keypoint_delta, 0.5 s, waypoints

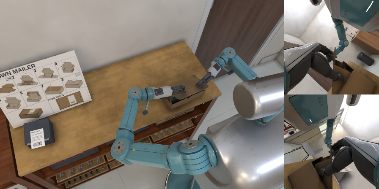R 343 1050 678, -64 67 -38, -34 -69 -64, 84, tips 17 -2 124, 20 97 126, 4 97 125. L 204 1043 610, 68 66 32, -70 72 2, 84, tips 16 2 125, 21 -97 125, 4 -96 125. Base. Camera 1964, 3 87 50, 100 -3 0

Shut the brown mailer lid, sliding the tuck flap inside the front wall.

R482500479534513548546571511t498500501i500498500m500500500 L517508502455513503489549458t498501500i500501500m500500499
